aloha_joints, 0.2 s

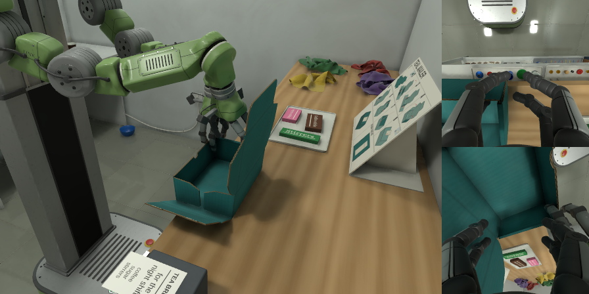R joints -22 3 50 52 50 -111 -95, 545 59 917, 12 32 -94, -91 42 2, 90, tips 19 -54 146, 18 53 147, -18 56 146, -18 -54 146. L joints -11 -25 67 55 41 -120 -41, 452 129 850, 0 0 -100, 4 100 0, 20, tips 19 20 147, 18 -16 147, -18 -38 148, -18 3 139. Torso joints 764. Base. Camera 783 -632 1317, -32 80 -51, 92 39 2
[-0.185, -0.432, 1.172, 0.962, 0.713, -2.100, -0.708, 0.16, 0.019, 0.020, 0.147, 0.018, -0.016, 0.147, -0.018, -0.038, 0.148, -0.018, 0.003, 0.139, -0.387, 0.048, 0.875, 0.911, 0.879, -1.940, -1.652, 0.72, 0.019, -0.054, 0.146, 0.018, 0.053, 0.147, -0.018, 0.056, 0.146, -0.018, -0.054, 0.146, 0.764, 0.000, 0.000, 0.000]

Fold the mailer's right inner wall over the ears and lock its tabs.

[-0.184, -0.438, 1.197, 0.960, 0.729, -2.127, -0.693, 0.40, 0.019, 0.034, 0.147, 0.018, -0.033, 0.147, -0.018, -0.047, 0.147, -0.018, 0.031, 0.146, -0.412, 0.006, 0.966, 0.898, 0.839, -2.034, -1.297, 0.72, 0.019, -0.054, 0.147, 0.018, 0.053, 0.147, -0.018, 0.054, 0.147, -0.018, -0.054, 0.146, 0.764, 0.000, 0.000, 0.000]
